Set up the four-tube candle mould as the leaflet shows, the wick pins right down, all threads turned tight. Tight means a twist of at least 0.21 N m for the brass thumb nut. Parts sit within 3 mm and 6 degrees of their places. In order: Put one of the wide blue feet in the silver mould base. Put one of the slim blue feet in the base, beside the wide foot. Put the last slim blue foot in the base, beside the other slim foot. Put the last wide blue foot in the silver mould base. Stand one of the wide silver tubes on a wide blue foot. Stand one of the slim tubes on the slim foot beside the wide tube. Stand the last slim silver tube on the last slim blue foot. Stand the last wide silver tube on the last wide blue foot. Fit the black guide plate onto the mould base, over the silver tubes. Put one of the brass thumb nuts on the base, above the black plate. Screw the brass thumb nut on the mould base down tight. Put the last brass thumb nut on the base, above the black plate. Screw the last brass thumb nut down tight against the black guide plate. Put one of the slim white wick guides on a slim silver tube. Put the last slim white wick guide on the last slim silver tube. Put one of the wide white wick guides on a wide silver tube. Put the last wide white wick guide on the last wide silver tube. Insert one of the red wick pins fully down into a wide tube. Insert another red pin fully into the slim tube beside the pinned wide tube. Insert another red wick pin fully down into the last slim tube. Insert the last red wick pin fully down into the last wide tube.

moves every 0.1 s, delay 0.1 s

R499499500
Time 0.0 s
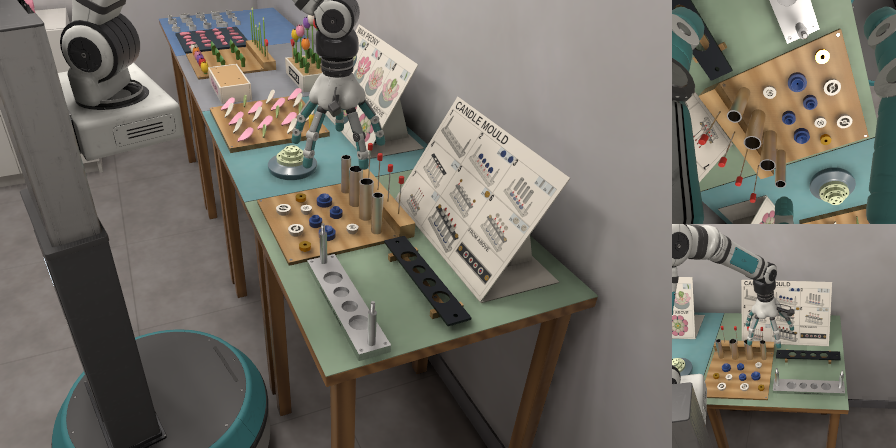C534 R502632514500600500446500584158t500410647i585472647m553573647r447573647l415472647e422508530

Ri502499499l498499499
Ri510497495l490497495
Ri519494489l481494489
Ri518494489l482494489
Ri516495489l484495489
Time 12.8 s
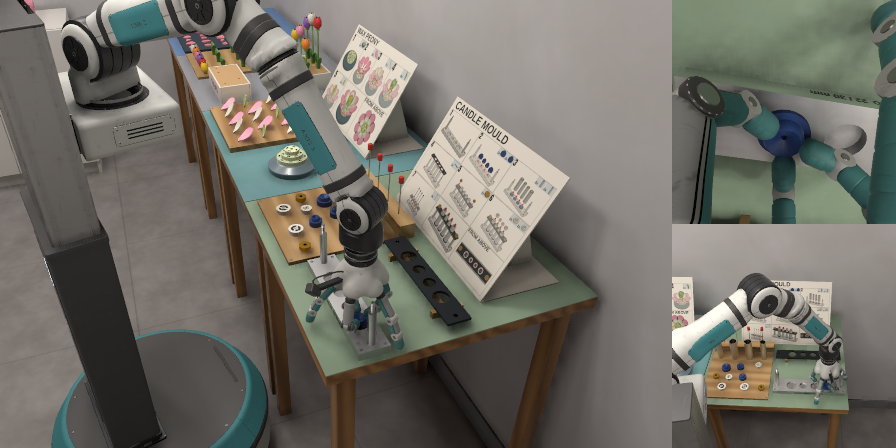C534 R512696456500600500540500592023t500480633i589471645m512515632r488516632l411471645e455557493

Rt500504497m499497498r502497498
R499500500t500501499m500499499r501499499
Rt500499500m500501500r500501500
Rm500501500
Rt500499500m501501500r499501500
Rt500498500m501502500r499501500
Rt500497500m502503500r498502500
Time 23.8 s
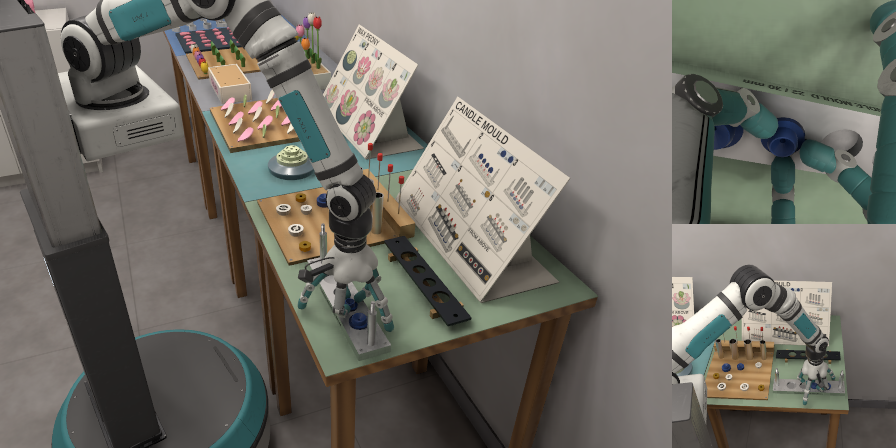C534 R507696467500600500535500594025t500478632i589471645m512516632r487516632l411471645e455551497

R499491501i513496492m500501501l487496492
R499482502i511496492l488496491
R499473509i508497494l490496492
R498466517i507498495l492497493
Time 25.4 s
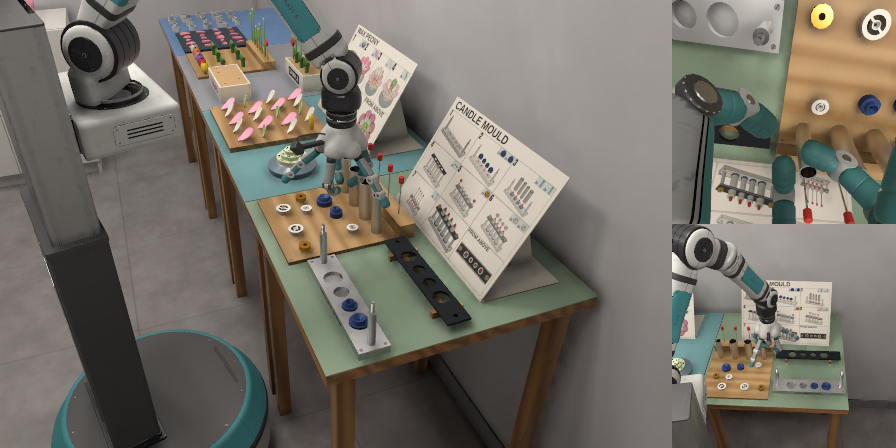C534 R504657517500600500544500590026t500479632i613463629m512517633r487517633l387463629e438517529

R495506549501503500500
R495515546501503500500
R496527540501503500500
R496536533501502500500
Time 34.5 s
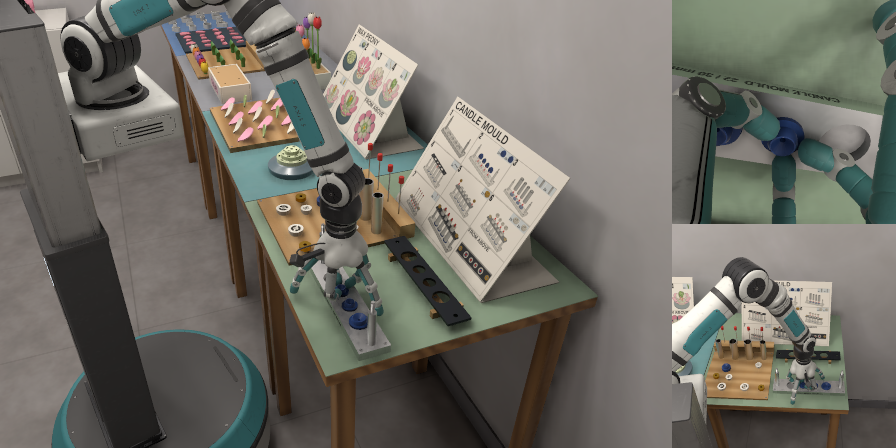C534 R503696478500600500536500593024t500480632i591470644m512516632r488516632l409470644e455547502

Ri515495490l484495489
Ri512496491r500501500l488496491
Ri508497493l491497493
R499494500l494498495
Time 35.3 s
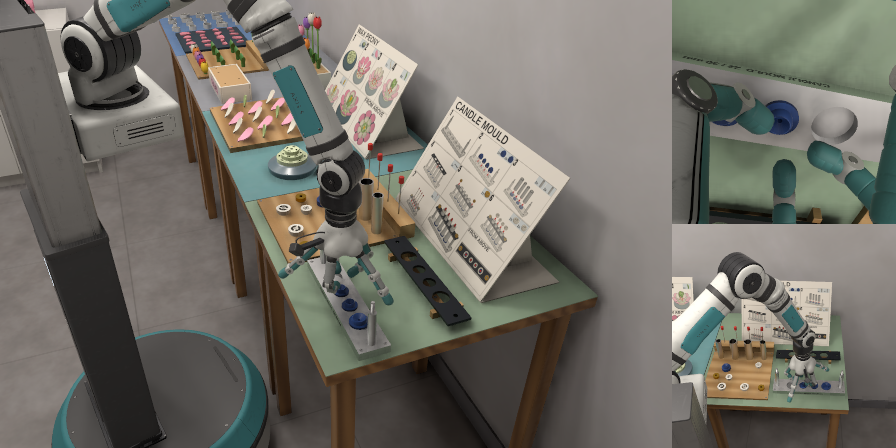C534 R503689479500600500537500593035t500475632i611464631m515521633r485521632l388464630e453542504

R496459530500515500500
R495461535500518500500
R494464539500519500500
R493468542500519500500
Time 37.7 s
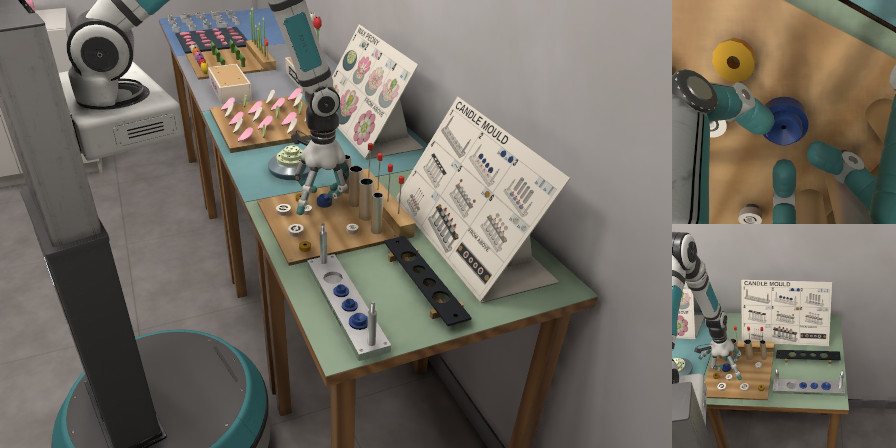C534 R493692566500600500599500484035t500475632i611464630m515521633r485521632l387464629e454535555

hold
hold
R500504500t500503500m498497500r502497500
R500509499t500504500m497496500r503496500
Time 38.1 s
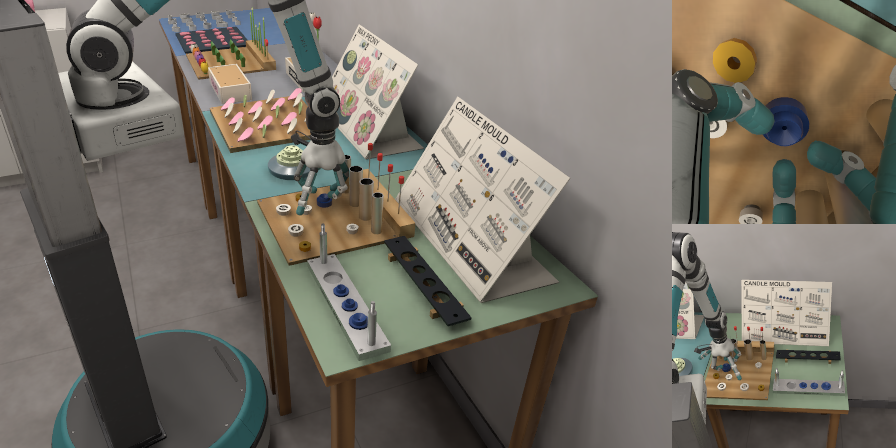C534 R493692566500600500599500484035t500475632i611464630m515521633r485521632l387464629e454535555

R499509499t500504500
R499507499t500504500m497496500r503496500
Rt500504500m497496500r503496500
Rt500501500m499498500r500499500
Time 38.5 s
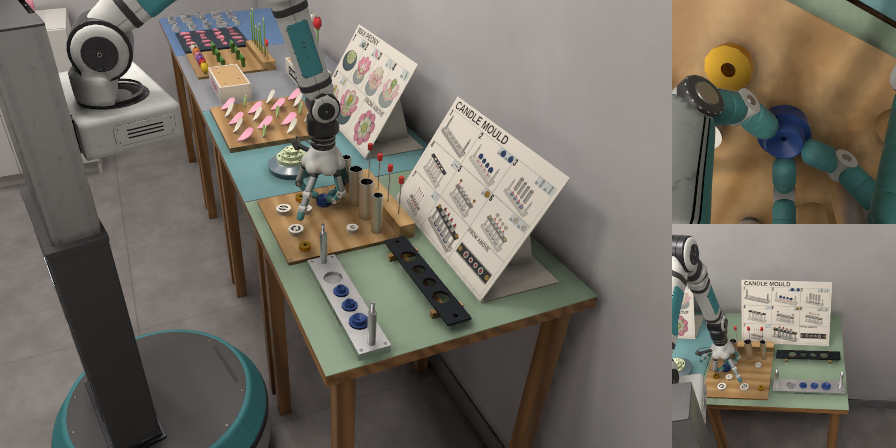C534 R493696566500600500599500484024t500480632i611464630m512516633r488517632l387464629e456538556

Rt500501499i501500499m499499499r501499499l501500501
Rt500502497i499501501m498498497r502498497l504501503
Rt500502498i497501503r502498498l505501504
R499499500t500503498i497501503m498497498r502497498l506502505
R499493500i497501502
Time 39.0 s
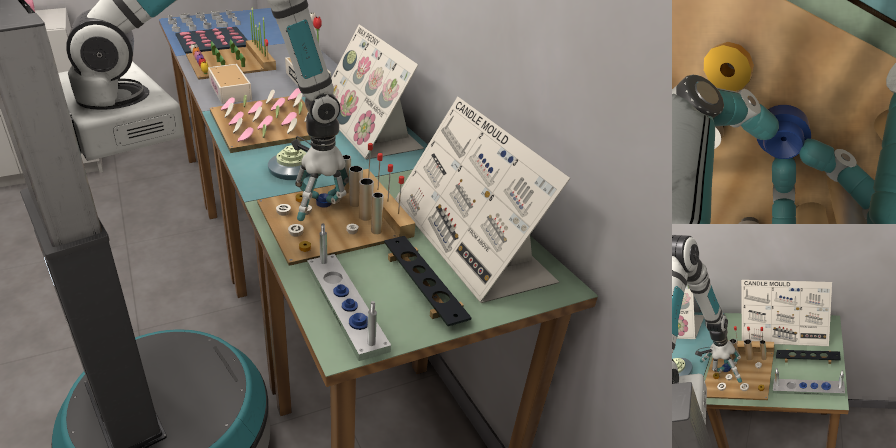C534 R493696566500600500599500484024t500480632i609465633m512516632r488516632l390464632e456538556

R500485499t500504498i496501503m497497498l505502504
R500474498t500505498i496501503r503497498l506502504
R499465497t500506497i494502505m497496497l506502504
R500457494500501501500i494502504r503496498l506502504
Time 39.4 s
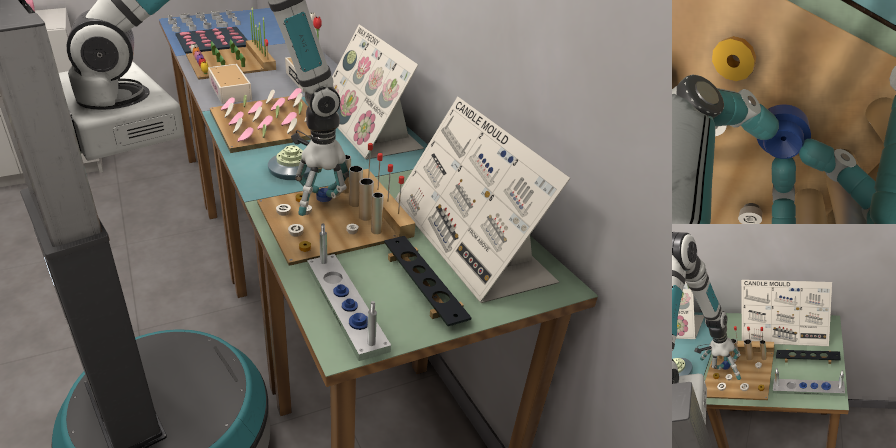C534 R493690566500600500599500484023t500480632i605466636m511516632r488516632l396466636e453534555

R500451491i494502504r503496497l506502504
R501449486499502502500
R501450481i496501502l506502503
R502453475499501502500i496501503l506502503
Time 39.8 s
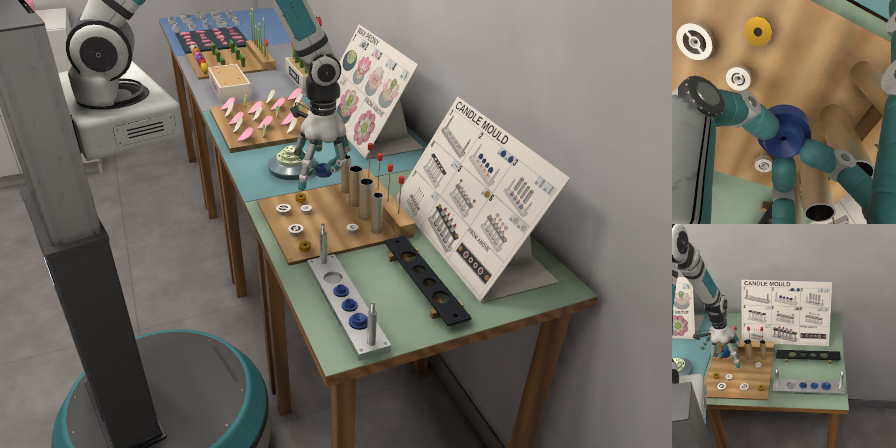C534 R494669562499600500598501482023t500480632i598468641m511516632r488516632l403468640e441521550

R503457470499501502500i496501503
R503463463499502502500
R503469458i502500499l503501502
R504477453499501502500i504499497
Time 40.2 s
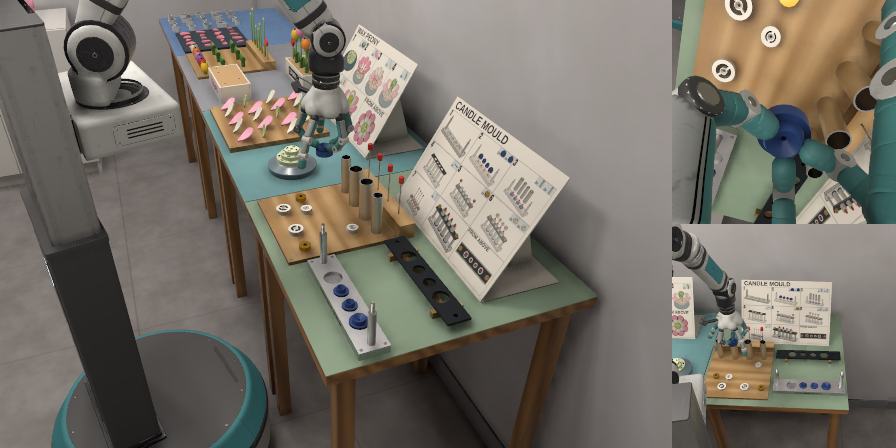C534 R495651549496600499598503480023t500480632i595469643m512516632r488516632l408470643e430512542

R504486450499501502500
R505496448499501502500
R504504448499502502500
R504513449
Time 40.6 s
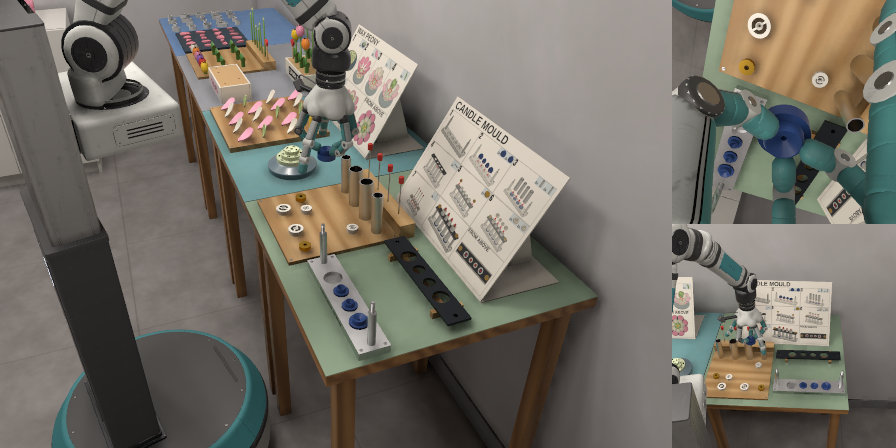C534 R496644528494600498598506479023t500480632i595469643m512516632r488516632l410471645e428511534

R504520452498501501500
R503527456498501501500
R503532460499501501500
R502538465499502501500
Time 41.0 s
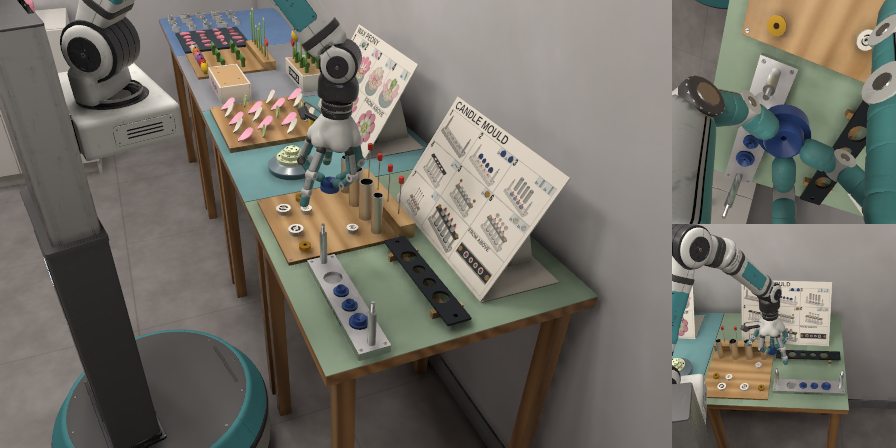C534 R498653507491600497597508477023t500480632i594470644m512516632r488516632l410471645e436516525

R502542470498502501500
R501546476498501501500
R501547482499501501500
R500544488
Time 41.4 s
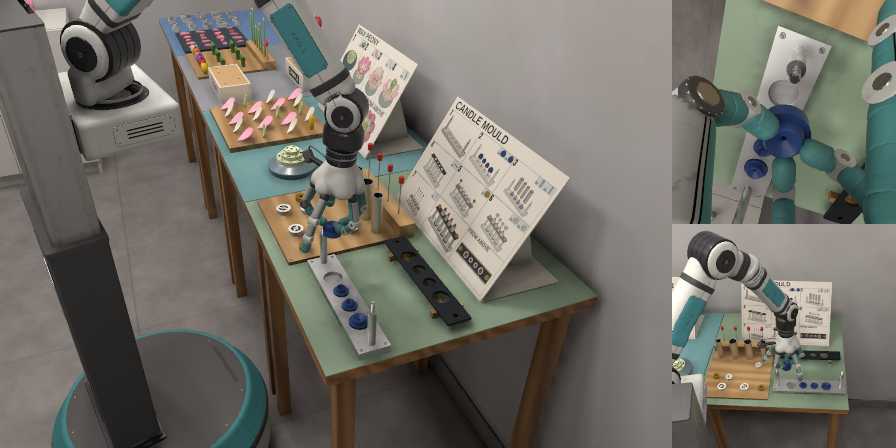C534 R499671493489599496596510474023t500480632i594470644m512516632r488516632l410471645e447528516

R500539493
R499530497
R498520499
R499509500
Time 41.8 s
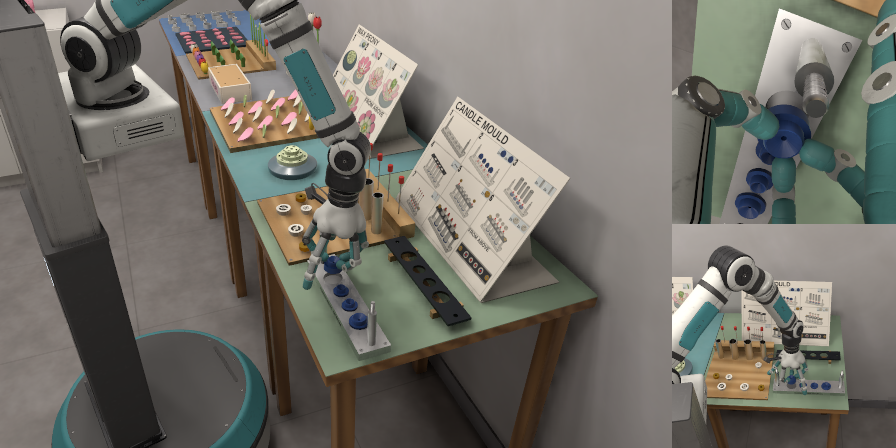C534 R500689489488599496596511474023t500480632i594470644m512516632r488516632l410471645e455541511

hold
hold
hold
hold
hold
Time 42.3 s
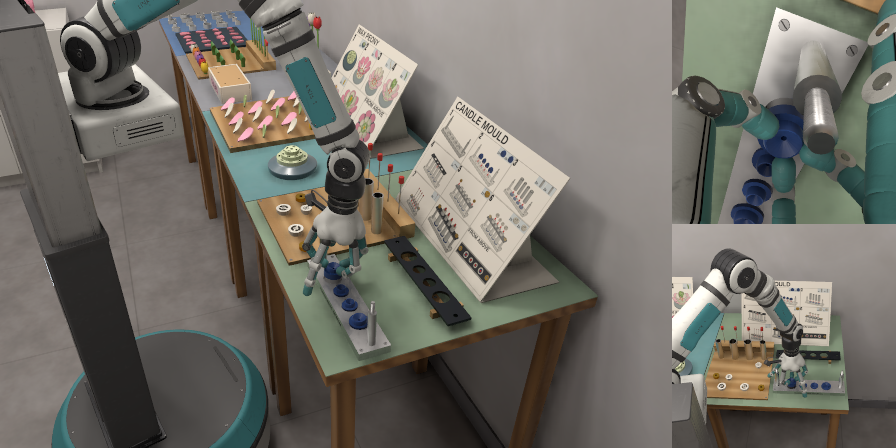C534 R500691489488599496596510474023t500480632i594470644m512516632r488516632l410471645e456542511

Rt500506495i505498496m498496498r504496497
hold
hold
R498501500
R497504500
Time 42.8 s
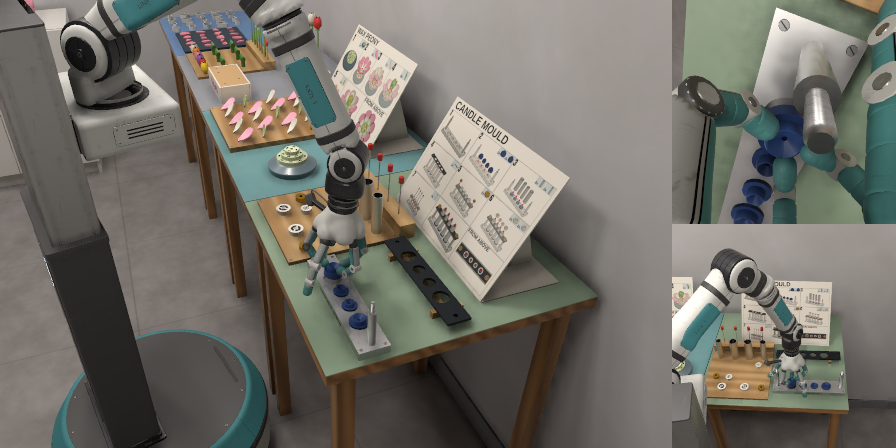C534 R500691489488599496596510474024t500481632i594469644m512516633r489516633l410471645e456542511

R498504500
R499503501
R500501501
R500500501
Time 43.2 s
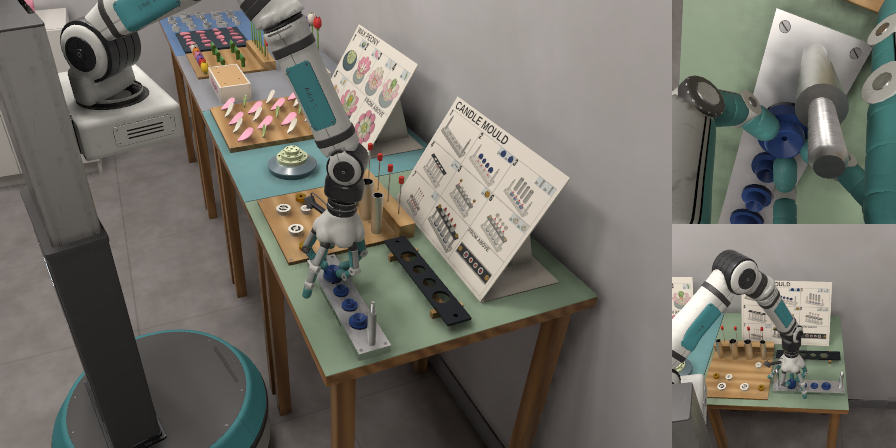C534 R499693489488599496596510474024t500481632i594469644m512516633r489517633l410471645e457544511

R500500501500500498500
R499500500501500496500t500505497m496496497r503495497
R498500500502500494500
R498501500502500494500
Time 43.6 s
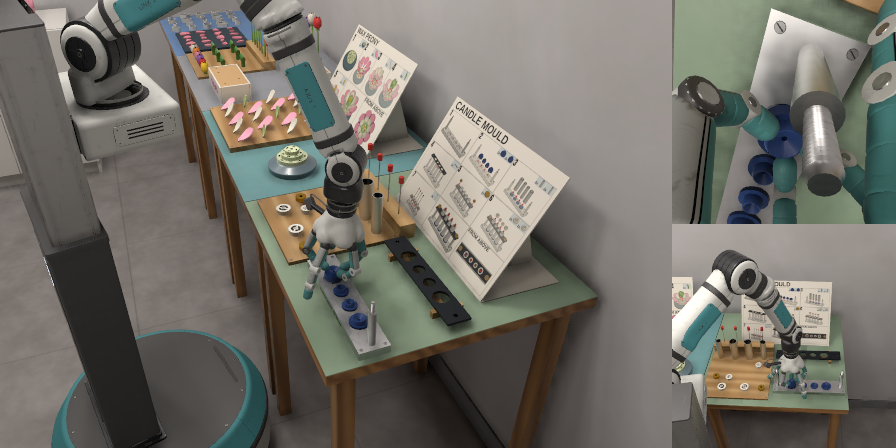C534 R500693490491600497596508474024t500481632i594469644m512516633r489517633l410471645e457543510

R497502500502500494500
R497503499502500495500
R498504500
R499504500
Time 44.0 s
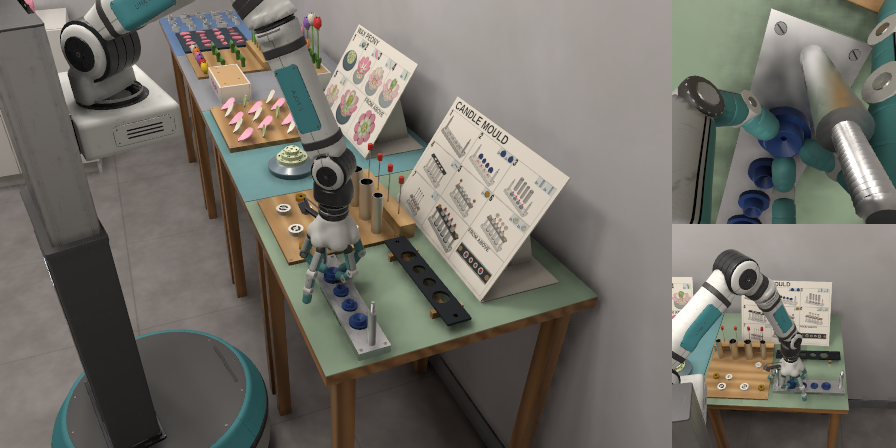C534 R499695489499600500596500474023t500480632i594469644m511516633r488516633l410471645e455542508

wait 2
Rt500504498i504499497m498497498r503497498
Rt500501499i502500499m499499499r501499499
Rt500499500i501500500m500501500r499500500
Rr499501500
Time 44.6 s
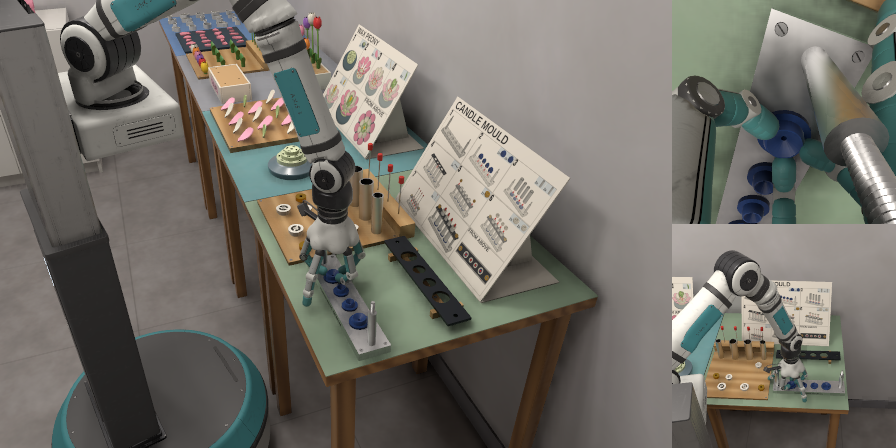C534 R499696489500600500597500474024t500480632i594470644m512516633r488516633l410471645e456543508

Rt500499500m501501500
Rt500498500m501501500r499502500
Rt500497500i504498497m502503500r499503500l495498497
Rr499502500
Rt500499500i505498496l493498496
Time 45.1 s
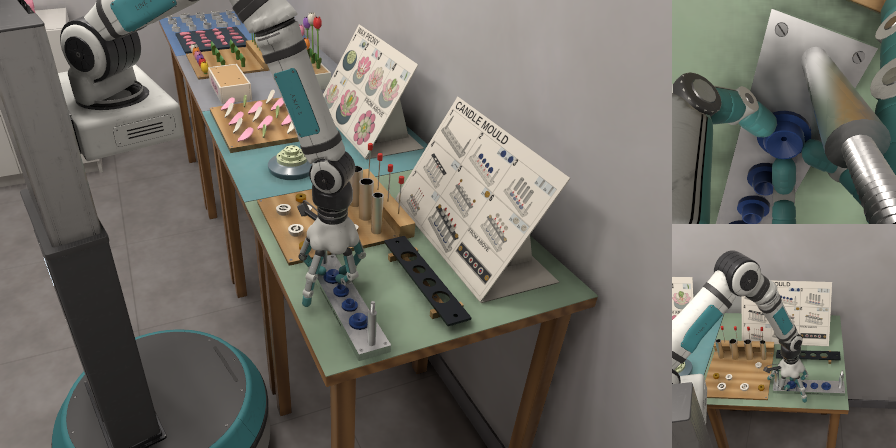C534 R499696489500600500597500474029t500477632i596469643m513518633r487518633l409470644e456543508

R499497501i510497493l490497494
R499494501i512497491l489497493
R499493500i511497491l486496491
R499493500m500499500l489496492
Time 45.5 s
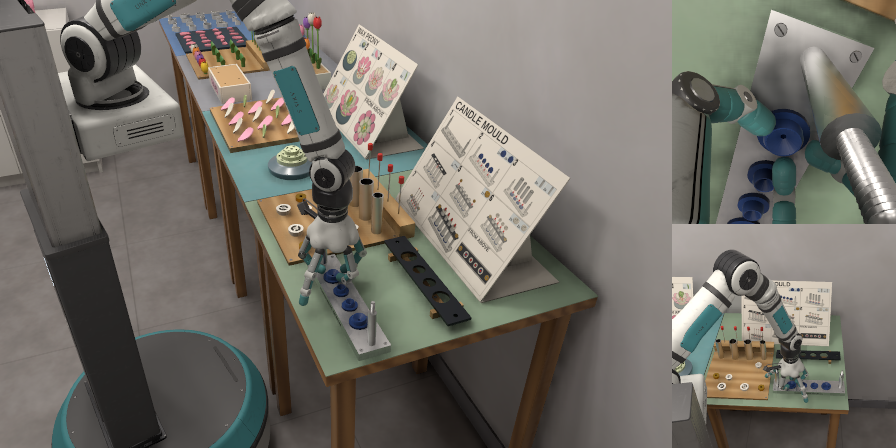C534 R499695490500600500597500474031t500477632i607465635m514519633r487519633l398467637e455542508

R499495500
Ri507498494l497499497
Rl498499498
Rl497499497
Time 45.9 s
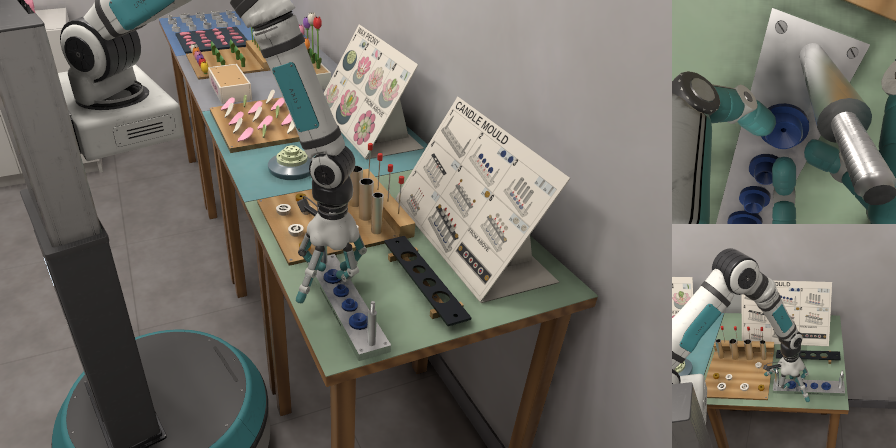C534 R499693489500600500597500474030t500477632i609465633m514519633r487519633l390464632e455541508

R499498500t500498500i503499497m501502500r499501500
R499490501t500495500m503505500r497504500
R499480502500499500500t500494500r496505500
R500468506500493500500
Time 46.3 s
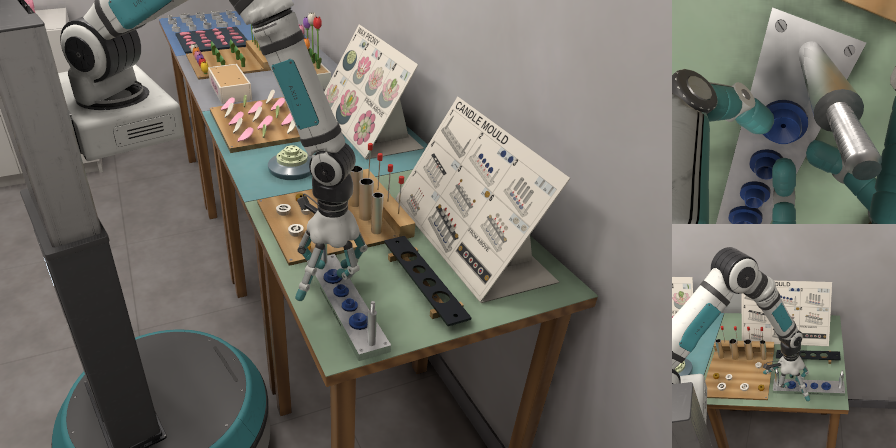C534 R499691490500600500597500474036t500474632i612464631m515521633r485521633l389464631e454540509

R502460511500487500500i502499498
R505457520500483500500m501501500
R508459529500481500500
R511465537500481500500
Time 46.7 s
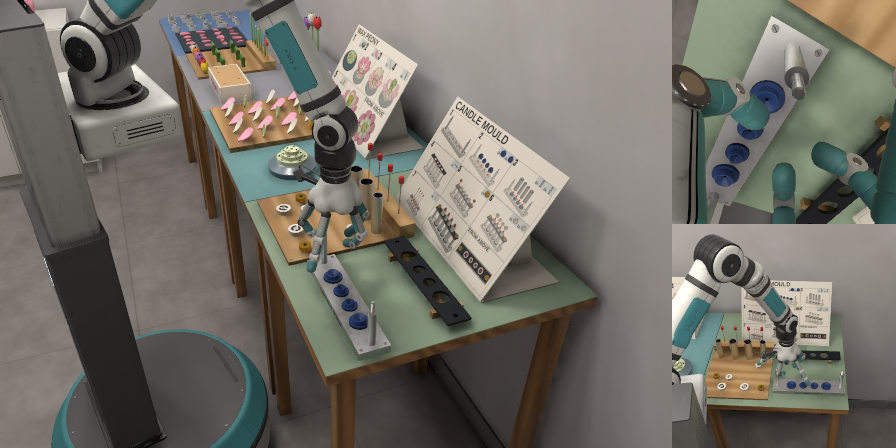C534 R501674496500600500600500494043t500470632i613464630m517524633r483524633l389464631e447529515

R512473542500481500500
R514481545501481500500
R514488547501481500500
R515494549500481500500
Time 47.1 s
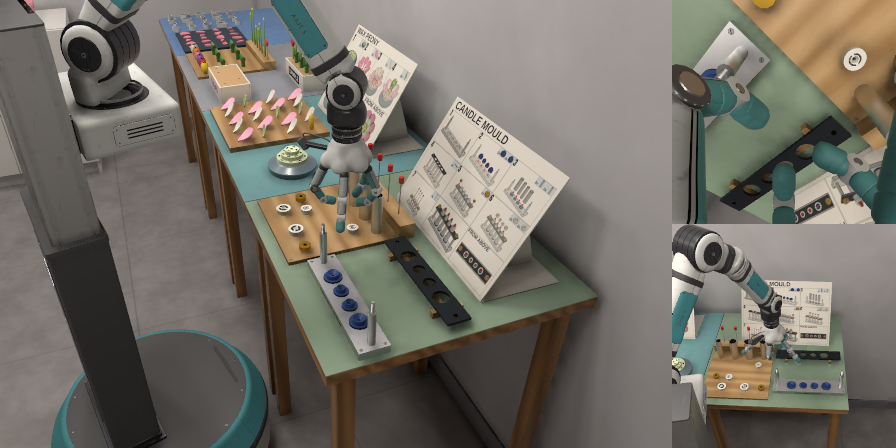C534 R507664514500600500597500523043t500470632i613463629m517524633r483524633l389464631e443523525

R515499550500481500500
R515505549501481500500
R514509547501481500500
R512514543501485500500
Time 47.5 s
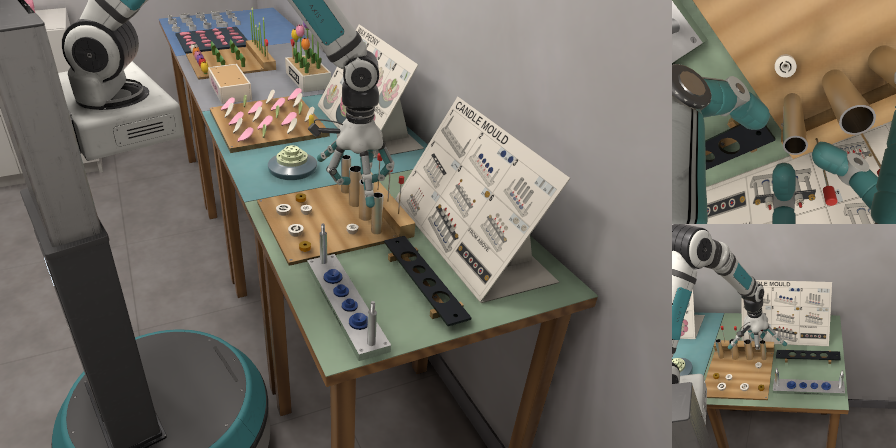C534 R515664536500600500587500550043t500470632i613463629m517524633r483524633l389464631e447524536

R511517537501490500500
R507518524
R503515513500499499500
R501508504
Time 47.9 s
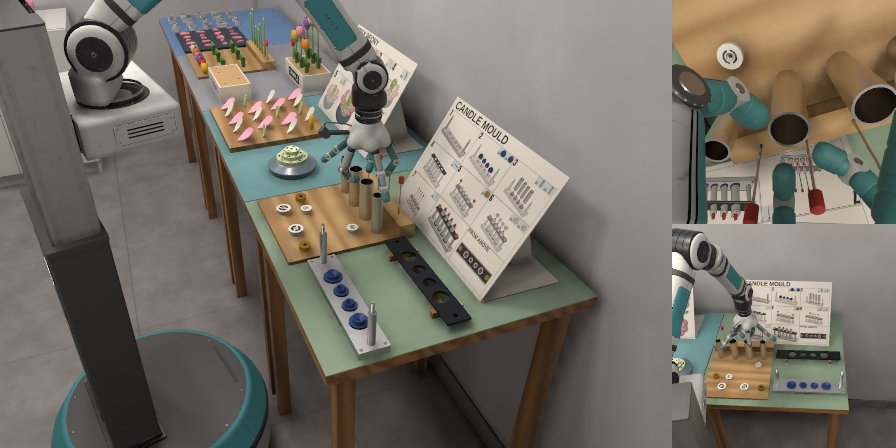C534 R519672550499600500580501561043t500470632i613463629m517524633r483524633l389464631e453531543

hold
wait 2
R499499500
hold
R499503500t500504500m498497500r502497500
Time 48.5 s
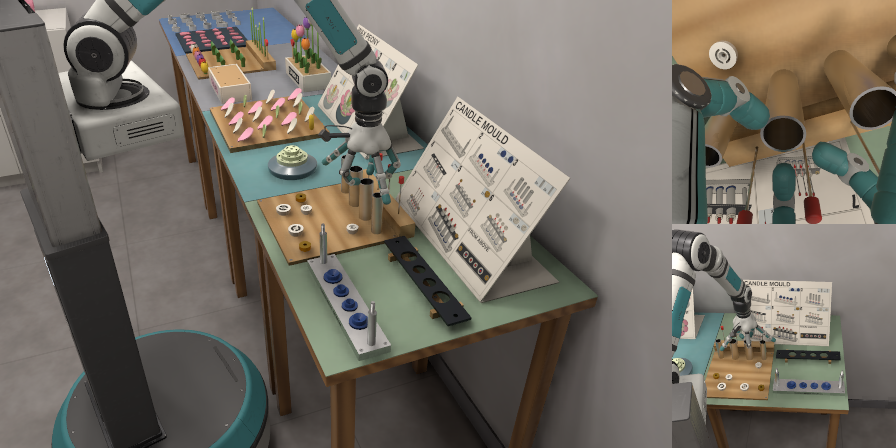C534 R519673550500600500580500561043t500470632i613463629m517524633r483524633l389464631e454532544

R499509499t500506500m497496500r503496500
R499512499m497496500r503496500
R499510500t500504501m497496500r503496500
R499506500t500504501m497496500r503496500
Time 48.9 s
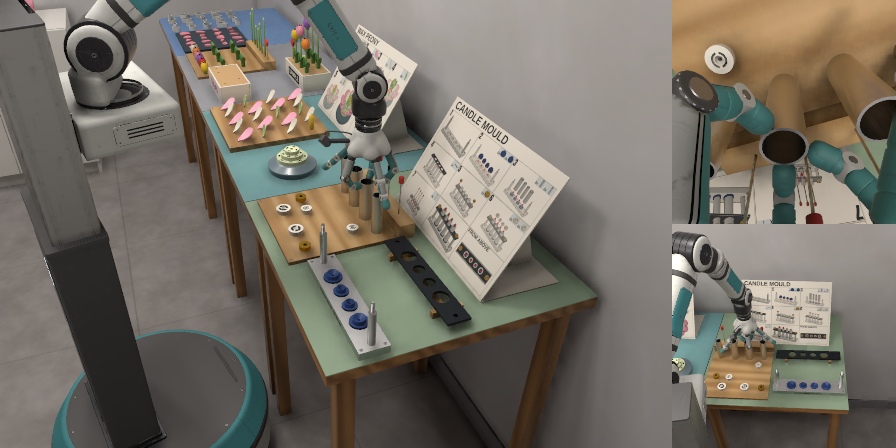C534 R519677550500600500580500561034t500476632i613463629m515520633r485521633l389464631e456535544

R499502500t500501500m497496500r503496500
Rm499499499r501499499
Rt500502497i498500502m498498497r502498497l500500499
Rt500505496i495502505m498497497r503496497l503501503
Rt500506496i492502507m497496497r503496497l506502505
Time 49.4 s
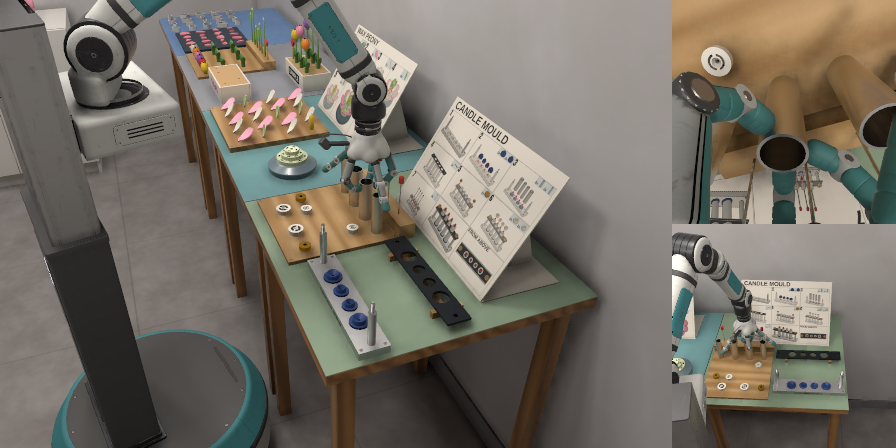C534 R519679550500600500580500561030t500476633i613463629m513518633r486519633l389464631e456536544

R499495499i493503506l506502505
R499487499i493502506l506502505
R499476499i494502505l506502504
R499466498t500505498i494502504
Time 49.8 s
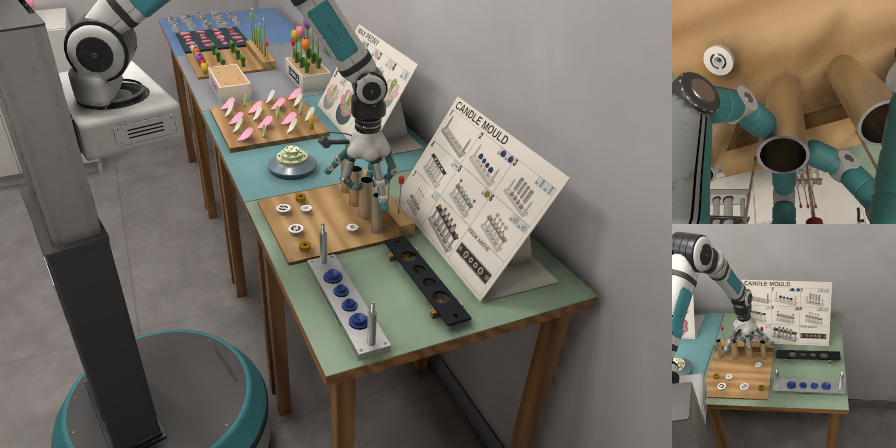C534 R519676550500600500580500561029t500477632i605466636m513518632r487518632l396466637e455534544

R499457495
R499451490
R498451483
R497454474
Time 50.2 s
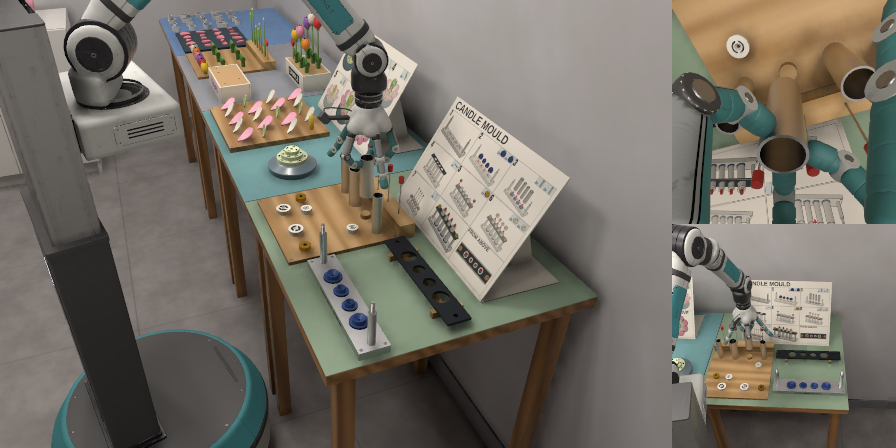C534 R519659548501600500580500561029t500477632i595469643m513518632r487519632l405469643e447524542

R497461466500501501500
R497470458
R497481452500501500500
R496490448
